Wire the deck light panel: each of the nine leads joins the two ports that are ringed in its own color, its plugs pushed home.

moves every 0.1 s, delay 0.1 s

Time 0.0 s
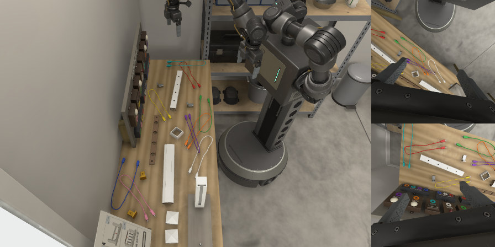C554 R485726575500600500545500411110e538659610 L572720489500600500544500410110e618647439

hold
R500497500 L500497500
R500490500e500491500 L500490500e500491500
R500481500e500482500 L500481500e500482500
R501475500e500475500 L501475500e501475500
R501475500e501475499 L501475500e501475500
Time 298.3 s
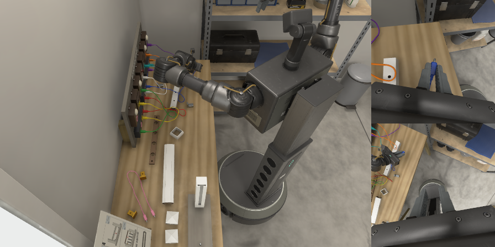C554 R594691564488598517582500557026e667632548 L519800580526576559592500460012e476719489

L482476494500479500500
L480477492500479500500
L479477492500479500500
L478477490500479500500
L478477490500479501500
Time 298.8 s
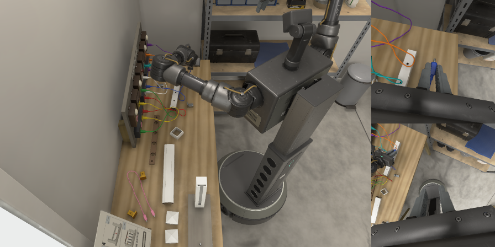C554 R594691564488598517582500557026e667632548 L509788577504576565600500495012e474712484

L478477489500479501500e503477499
L478477489500479500500e505476501
L477477489500479500500e506476502
L478478489500480500500
L480480490500482501500
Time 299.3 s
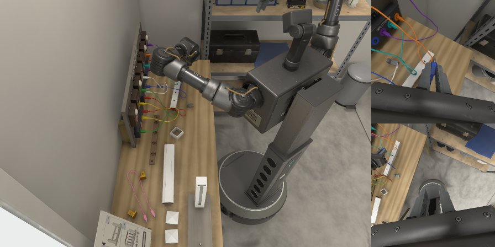C554 R594690564488598517582500557026e667632548 L498777571481576563596500529012e475701483

L483484491500485501500
L490490495500490500500
hold
hold
hold
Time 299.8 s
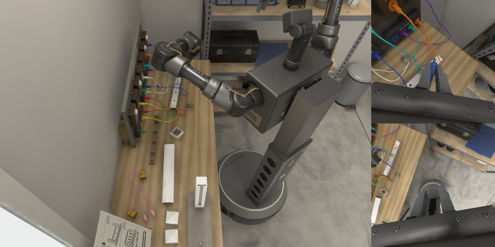C554 R594691564488598517582500557026e667632548 L493771569470575558589500546012e477695484

B500500495
B500500481
R501500500 L501500500 B500500462
B500500449
L503499502 B500500448
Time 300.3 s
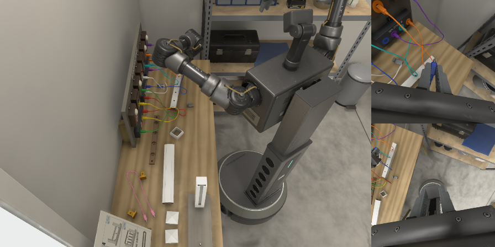C554 R601690565490598518586500551026e671632545 L500772577475575561592499540012e478695491

R503500501 B500500458
B500500477
R497499498 L497500498
L496500497
hold
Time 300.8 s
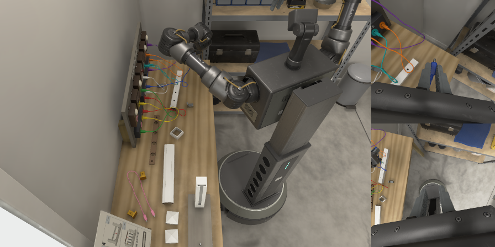C554 R612690567491598519591500542026e681632539 L513771589480575563595500530012e483695508

hold
hold
hold
L500500500
hold
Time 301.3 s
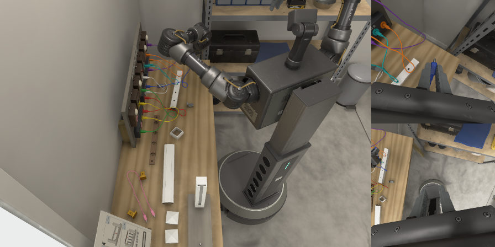C554 R612691567491598519591500542026e681632539 L512771588480575563595500530012e483695507

hold
R500500500
hold
L491501499500496500500
L478503496500490500500
